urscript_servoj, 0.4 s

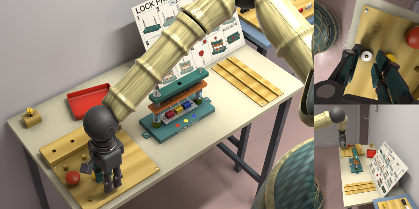R joints 113 8 59 109 105 58 0, 592 150 52, 0 0 -100, 100 1 0, 32. Torso joints 575. Base. Camera -97 509 1117, 56 -43 -71, -61 -79 0
servoj([1.9673, 0.1405, 1.0349, 1.8959, 1.8393, 1.0195, -0.0072])
rq_move(182)
set_torso([0.575])
set_base([0.000, 0.000, 0.0000])

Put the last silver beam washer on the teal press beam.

servoj([1.9519, 0.1347, 1.0201, 1.8939, 1.8187, 1.0038, -0.0022])
set_base([0.000, 0.000, -0.0003])
